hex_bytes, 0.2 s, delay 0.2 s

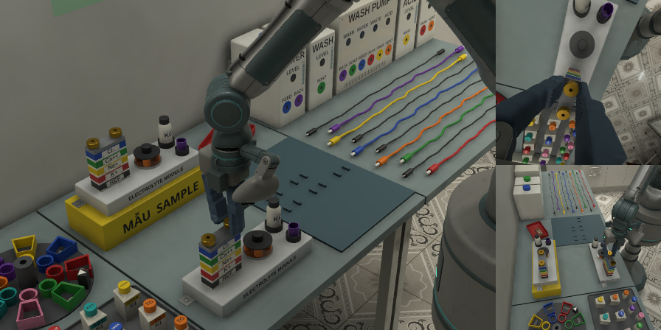R -42 795 1011, 1 100 -1, 74 -2 -68, 25. Base. Camera 943, -1 55 84, 100 2 0

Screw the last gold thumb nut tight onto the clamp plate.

7D97FD8027FF7E6B4DCAB800800800
